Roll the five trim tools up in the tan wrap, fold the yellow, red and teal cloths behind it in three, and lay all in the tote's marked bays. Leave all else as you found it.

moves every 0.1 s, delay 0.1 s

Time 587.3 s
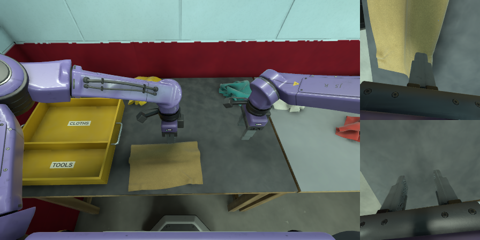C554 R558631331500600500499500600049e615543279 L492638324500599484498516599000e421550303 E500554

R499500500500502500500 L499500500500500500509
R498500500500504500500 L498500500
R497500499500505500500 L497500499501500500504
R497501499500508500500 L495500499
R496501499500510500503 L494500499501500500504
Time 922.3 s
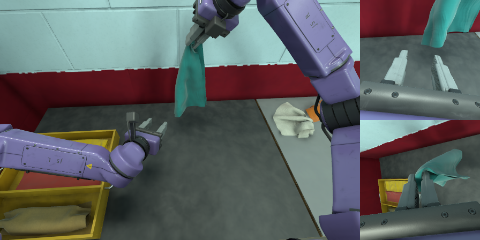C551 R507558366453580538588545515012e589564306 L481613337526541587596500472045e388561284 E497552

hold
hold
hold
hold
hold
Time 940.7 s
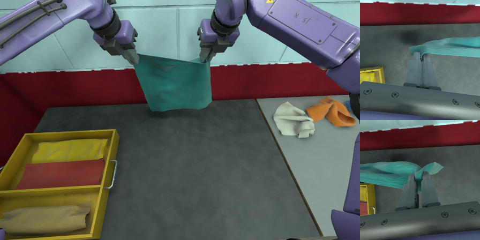C551 R520574374482590540597509523012e592549301 L464574370521590538597485482004e400547288 E497552

hold
hold
hold
hold
hold
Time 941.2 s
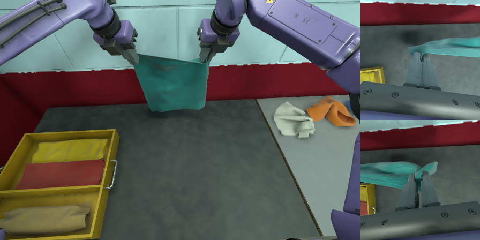C551 R520574374482590540597509523012e592549301 L464574370521590538597485482004e400547288 E497552

hold
hold
hold
hold
hold
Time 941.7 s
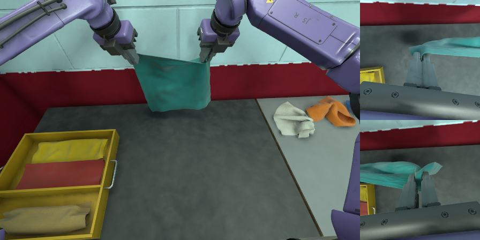C551 R520574374482590540597509523012e592549301 L464574370521590538597485482004e400547288 E497552

hold
hold
hold
hold
hold
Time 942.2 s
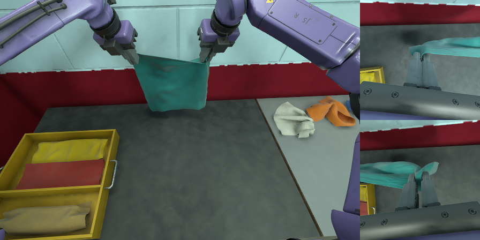C551 R520574374482590540597509523012e592549301 L464574370521590538597485482004e400547288 E497552

hold
hold
hold
hold
hold
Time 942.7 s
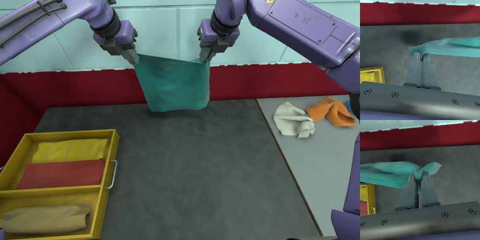C551 R520574374482590540597509523012e592549301 L464574370521590538597485482004e400547288 E497552

hold
R502501502 L500501503501501501500
R501502504 L503502505502504502500
R501504506 L506504508502509504500
R500505508 L507504509503512505500
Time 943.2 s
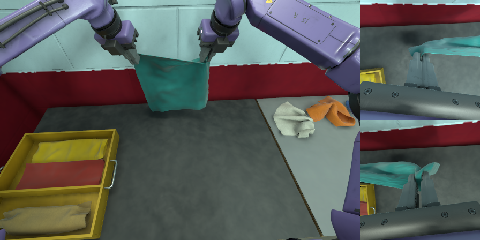C551 R520575375482590540597509523012e592549301 L465575371521590538597486479003e400547288 E497552

R500504508 L506505509503515506500e508508509
R500503507 L504504507503517506500
R499502506 L501503506503519507500
R499503505499500499500 L500503505503520507500
R500502504 L500502504503521507500
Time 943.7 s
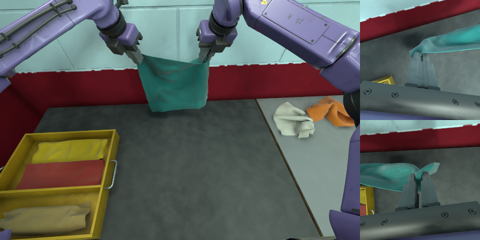C551 R520576377483590540597509522012e590549302 L466576374522590537591495458002e403550291 E497552

R500502504498500499500 L500502504503520507500
R500501503 L499502503502516506500
R500501502 L499501502502512505500
L499501501501507503500
hold
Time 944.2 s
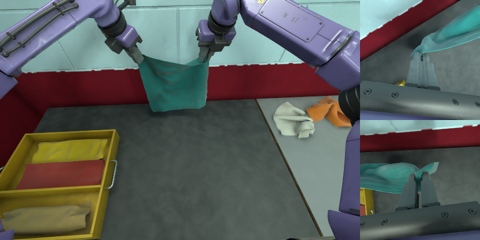C551 R520577379484591538597508522012e588549303 L466577376522591534579504439002e404551293 E497552

L500500500
hold
hold
hold
hold
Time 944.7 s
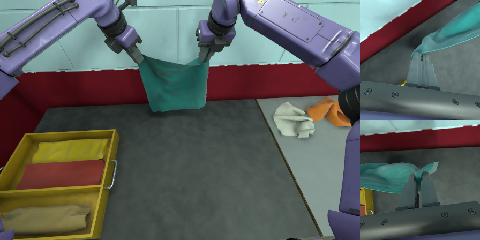C551 R520577379484591538597508522012e588549303 L466577376522591534578504437002e405551293 E497552

hold
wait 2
R499502504 L499502503
R499506508 L498506508
R498511514 L497511514
R498516518 L496516518
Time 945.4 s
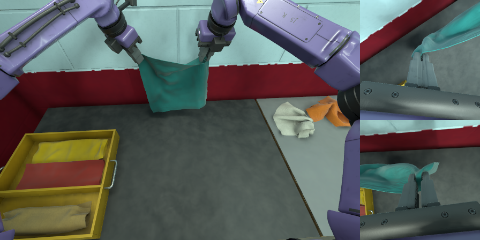C551 R519578380484591538597508522012e588550304 L466578377522591534578505437002e405551293 E497552

R498520518 L496520518e507513508
R498521515 L497521515
R499521506500500500500 L498521506
R500520496 L499519496
R501520485 L500520484
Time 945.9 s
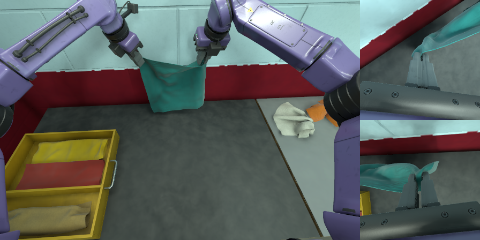C551 R519585385484591538597508522012e585553306 L464585382522591534578504437002e407555296 E497552

R502520476 L501520475
R502521470 L502521470
R502521467 L502522467
R502523465499500500500 L502523466e477510487
R502524465498500500500 L502524465499501501500
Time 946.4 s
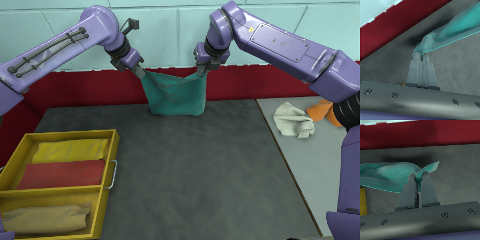C551 R519593377484591538597508522012e592557304 L465593374522591534578505437002e400558292 E497552

R502525464497500499500 L502525464497501501500
R501525463496500499500 L502525463496500502500
R502527461496500498500 L502526461496500502500
R502529461495500498500 L502528460496500502500
R502532459495500498500 L502531459496500502500e486509489
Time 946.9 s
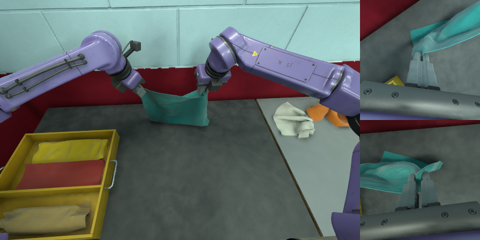C551 R520603363485592535597508522012e600560300 L466603360521592532577504437002e392561287 E497552

R502534458495500498500 L502534458495500503500e487511490
R502537457495500498500 L502538457495500503500
R502540457495500498500 L502540456495500503500
R503541457495500498500e511518494 L502541456496500503500
R502541457495500498500 L502540457496500503500
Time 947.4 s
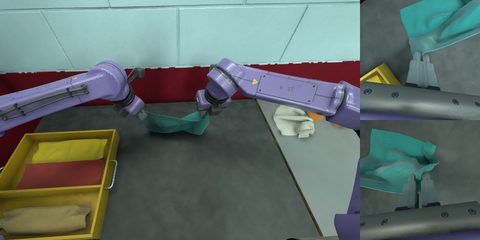C551 R521616347487595530597506521012e605564297 L466616344518595527577504437002e387564283 E497552

R502539458495500498500 L502540458495500503500
R502538460495500498500 L502538460495500503500
R502537462495500498500 L502537462495500503500e495513497
R502535464495500498500 L502535464496501502500
R502534465495500498500 L502534465496501502500
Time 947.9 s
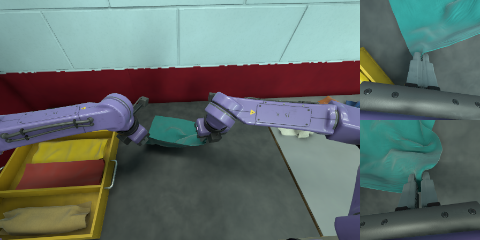C551 R522631331490597524598505521012e608570296 L467631328514597521577503437002e385568281 E497552

R502532467495500498500 L501532466495500503500
R502532467495500498500 L501531467495500503500
R501531468495500498500 L502531467495500503500
R501531468494500498500 L502530468495500503500
R501528470495500498500 L502529469495500503500e504513504
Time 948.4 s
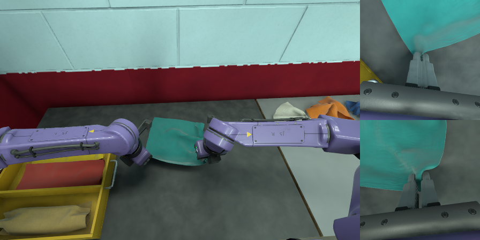C551 R523645318493598517598504521012e608575296 L468644315510598516577502436002e384573281 E497552

R501524474495500498500 L501524475496500503500e504511504
R501518480 L501518481496500503500e504511504
R501511488497500499500 L500511488e502507502
Le501504501
hold
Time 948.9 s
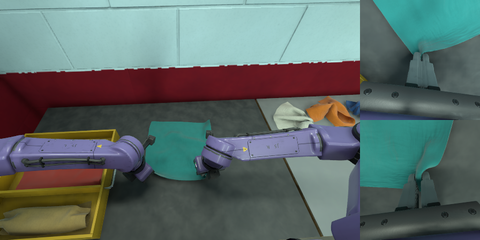C551 R523653309495599512598502521012e607579296 L468653306507599510577501436002e386577282 E497552

hold
R500500499
hold
R500500499500500500510 L500499500500500500507
R501500500 L500499499
R502500499501500500506 L500499498501500500509
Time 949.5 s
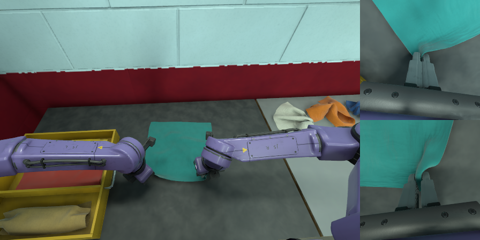C551 R523654308495599511598502521019e607579296 L468654305506599510577501436008e386577282 E497552

R504500499 L499499497
R506500498500500500513 L498499496500500500509
R507500498 L498498495
R507499497 L498497494500500500504
R508492495499500500500 L497491492499500500500
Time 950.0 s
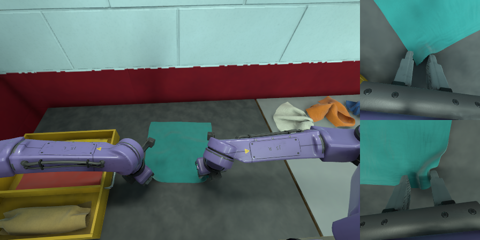C551 R525654308495599511598502521038e609579295 L468653304506599510577501436026e385577282 E497552

R508485494498500499504 L497485492498500501505
R507479494497500499500 L497480492497500502500
R506477494497500498500 L498480493
R504483496 L498485495498500502500
hold
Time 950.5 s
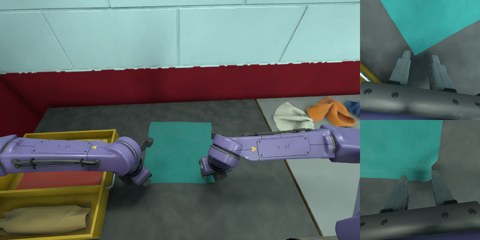C551 R528649306496600508598502521042e611576293 L467648301505600508577501436035e384574281 E497552

hold
L500499500
hold
hold
R500499500500499500500 L500500501500499500500
R500499501 L500499501500498500500
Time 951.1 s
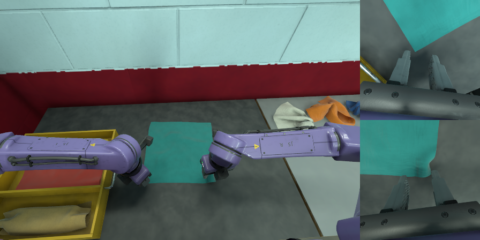C551 R528646305497600508598501520042e612575292 L467646301504600507577501436035e384572281 E497552

R501498503500497500500 L500498503500496500500
R501498504500496500500 L500498505500494500503
R502497505500494499500 L500497507499491499500
R502497506499492499500 L500497508499488499500
R502496508499491499500 L500496510499486499500
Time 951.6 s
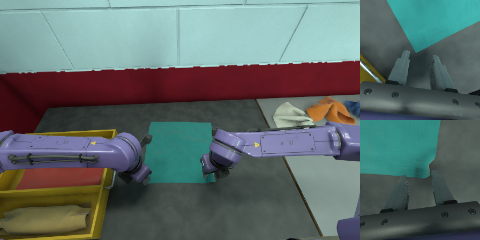C551 R528645306497600507597501524042e612574292 L467646302504600507581501441038e385571281 E497552

R502496510500489499500 L501496511499484500500e503497504
R503495511500488499500 L501495512499482500500e503497504
R503495511500487498500e500497500 L501495513499480500503e505497505
R503495512500487498500 L500495515499479500500e505494505
R503494512499486498500 L500495516499478500500e507494506
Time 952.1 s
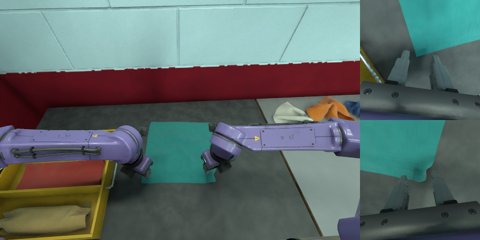C551 R529644310498600506592500538042e612573292 L467644306503600506591500460041e386570282 E497552

R503494513499486498500 L500494516499477500500e505493505
R503494514499485499503 L500494517499476500500e505494505
R503495514500485499500 L500494517499475500500
R503495515500485499500 L500495517499475500503
R503496515500485499500 L501496517499476500500
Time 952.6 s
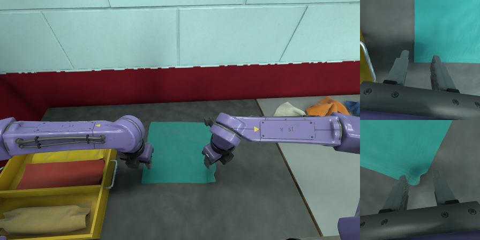C551 R530642315499600505583498555045e611571293 L467642313502600505599499490041e388568284 E497552

R503496515500485498500 L500496517500476500500
R503496515500485498500 L500496517500477500500
R503497514499486499500 L500497517500478500504e506497505
R502497514499487499500 L500497516499479500500
R502498514499488499500 L501498516499480499500
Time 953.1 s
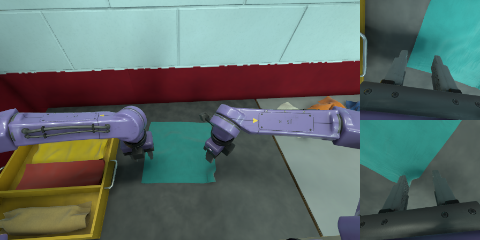C551 R532640321500600505571497571045e610569294 L467640319500600505598499522045e391565287 E497552

R501499514500488499500 L501499516499481499500
R501500514500488500500 L500500516499481499500
R501501515500488500500 L500502517499480500500
R501502516499487500500 L500502517500479500500
R501503517499487500500 L501503519500478500500e509501507
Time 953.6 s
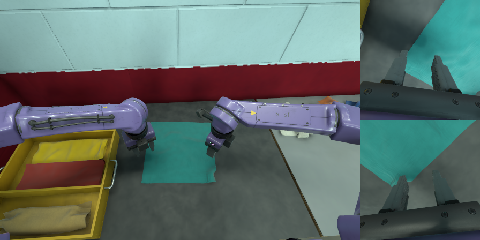C551 R532640326500600504558497581045e609567295 L467640325500600503588499547045e394564289 E497552

R501504518499486499503 L501504520500477500500
R501504519500486499500 L501505520499476499500
R501505519500486500500 L500505521499475499503
R501506520500486500500 L500505521499475499500
R501506520499485500500 L500505521500475500500
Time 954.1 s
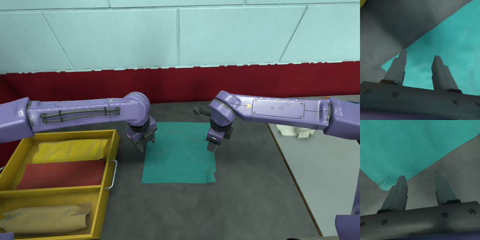C551 R532642333500600503542498591048e606567297 L467642333500600502570499572048e398564292 E497552

R501506520499485500500 L501506521500475500500
R501506519499486500500 L500507521500475500500e511503507
R501506519500487500500 L500507520500475500500
R501506518500487500500 L500507519499476499500
R500506517500488500500 L501506518499477499500
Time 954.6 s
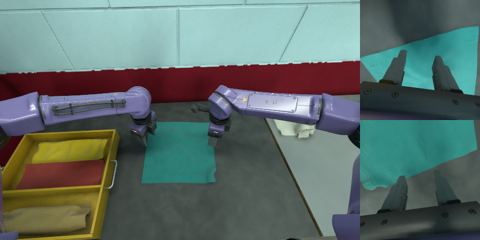C551 R533644341500600501524499597048e603567299 L467644341499600501542499591048e402564295 E497552

R501506516499488499500 L501505517500479499500
R501506514499490499500 L501505515500481500500
R501505513499491500500 L500504514500483500500
R500504511500492500500 L500504512500485500500
R500503509500493500503 L500503510500488500500
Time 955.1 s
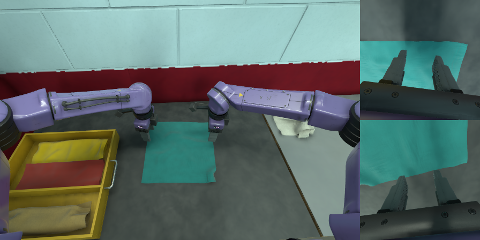C551 R533646347500600500509500600048e600568302 L467646348500600500515500599048e407564297 E497552

R500502507500495500500 L500503507500491500500e503505502
R500502504500497500500 L500502505500494500500e501505501
R500501503 Le501504501
L500500501500498500500
hold
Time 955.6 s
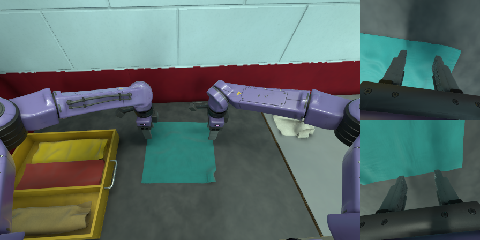C551 R533647350500600500502500600051e598568302 L467647351500600500502500600048e408565298 E497552

hold
L500500500
hold
R500501500 L500502500
R499508500 L500509500
R499517500 L500518500
R498526500 L499526501
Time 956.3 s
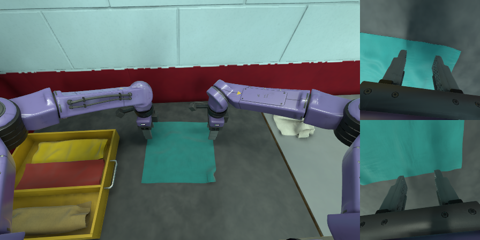C551 R533647350500600500502500600051e598568303 L468647351500600500501500600048e408565298 E497552

R498531500 L499530501
R498527500 L500526501
R499520500 L500520500
R500513500 L500512500
R500508500 L500508500
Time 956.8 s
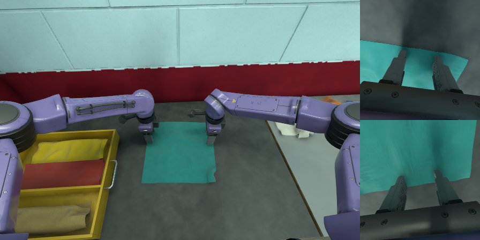C551 R532657350500600500502500600051e596573304 L467657351500600500501500600048e410569299 E497552

hold
R500502500 L500502500500500500503
R500501500500499500497 L500502500500500500503
hold
L500502500500500500497
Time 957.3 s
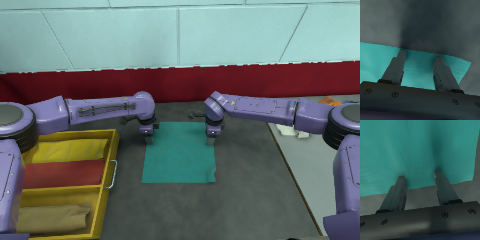C551 R532659350500600500502500600051e595574304 L467659351500600500501500600051e411570300 E497552

R500501500500500500500
hold
hold
hold
R500501501500500500494 L500502500500500500494
hold
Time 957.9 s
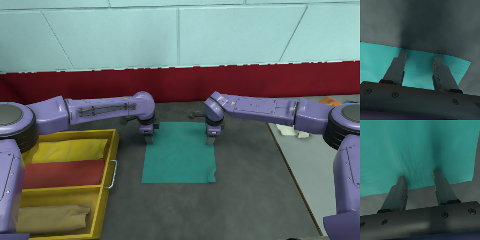C551 R532659350500600500501500600048e596574304 L467659351500600500501500600048e411570300 E497552

hold
hold
hold
hold
hold
hold
hold
hold
hold
hold
hold
hold
hold
hold
hold
hold
hold
hold
hold
hold
R499501500
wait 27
R500501501500500500490 L500502500499500499490
R499501501 L501502500
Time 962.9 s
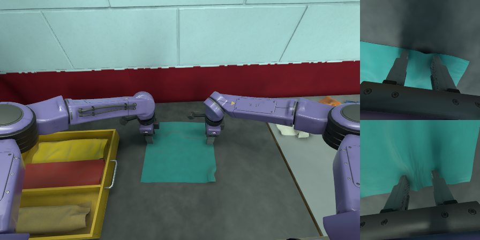C551 R532659350500600500501500600042e595574304 L467659351500600500501500600042e411570300 E497552

R498501501500500500492 L502502500500500500493
R497501500 L503502500500500500500
R497501500500500500492 L503502500500500500492
R497501500 L504502500e500505500
R496501501500500500491 L503502500500500500491
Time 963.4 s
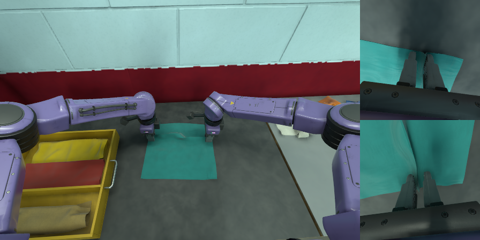C551 R531659350500600500501500600017e595574305 L468659351500600500501500600017e411570300 E497552

L503502500
R497501501500500500503 L503502500
hold
hold
R500501500500500500497
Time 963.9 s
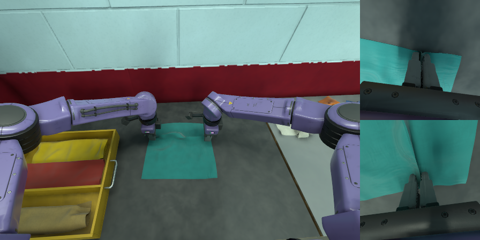C551 R530659351500600500501500600009e594574305 L469659351500600500501500600007e412571300 E497552

R500501500500500500495 L500502499499500500495
L501502499
hold
hold
R499501500
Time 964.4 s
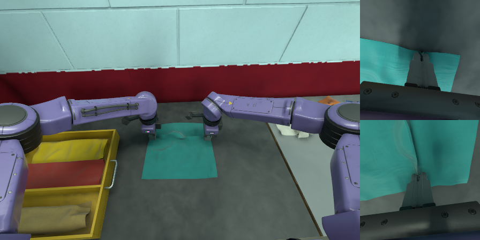C551 R530659350501600500501500600003e594574305 L469659351500600500501500600003e412571300 E497552

hold
hold
hold
R500501501
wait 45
R501496499 L500497499
R502490498 L499491498
R504479497 L498481496
R504470495e511488494 L496471494
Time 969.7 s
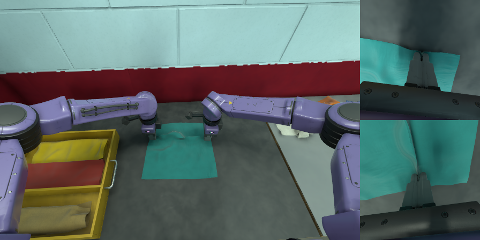C551 R530659350501600500501500600003e594574305 L470658351500600500501500600003e412571300 E497552

R504464494 L495464493
R503461493 L495461492
R502460492 L496460491500500500500e487479491
R501460491 L496459490e486481490
R499459489 L496458488
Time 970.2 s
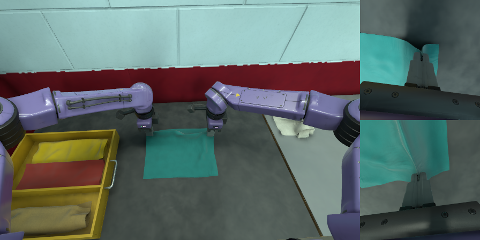C551 R532646348500600501501499600003e598568302 L468646348500600500501500600003e408563297 E497552

R498457488 L495457486
R497455487 L495456484
R496454487 L495455484
R496454487 L495454484
R495454488 L495454485e489479485
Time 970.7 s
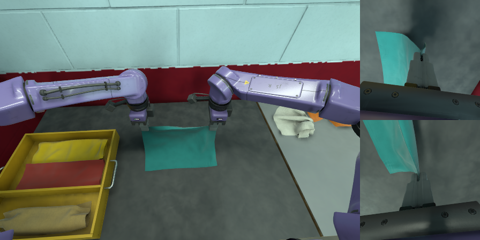C551 R531629344500600501501499600003e601560299 L466629343500600500501500600003e402554293 E497552

R494451489 L494451486
R493448491499499500500 L493448486500499500500
R492443491499497500500 L491443486500498500500
R491441492500496500500 L491440486499496500500e492474480
R490441491500496500500 L491441487499496500500e494476481
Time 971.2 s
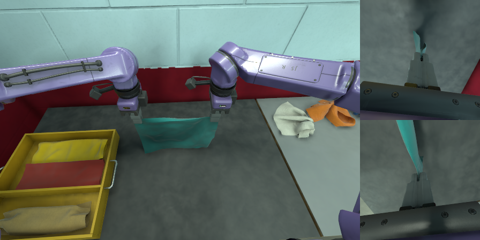C551 R529609340500600500500500600003e601551297 L464609338500600501500499600003e398545286 E497552

R491445492500496500500 L491446488499496500500e496478482
R493456494 L493456491500496500500e498482485
R494467496499497500500 L494467494
R497480498 L497480497
L498490499
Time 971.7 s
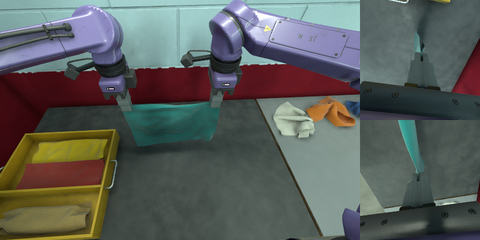C551 R526590337500600500495500600003e598542295 L461590333500600500495500600003e396536279 E497552

hold
hold
hold
hold
hold
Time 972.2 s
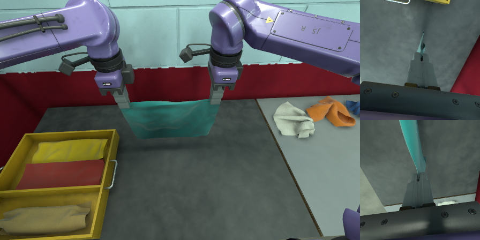C551 R525587337500600500494500600003e597540294 L460587333500600500495500600003e396535278 E497552

hold
hold
hold
hold
hold
